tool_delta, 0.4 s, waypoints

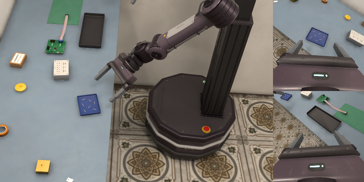R 11 1054 1610, -51 66 -56, -72 4 70, 110. L -48 1121 1075, -70 62 -35, -52 -10 85, 110. Camera 1187, 5 72 69, 100 -7 0

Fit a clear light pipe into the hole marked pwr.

R500500500500500500500 L510498518511504505500
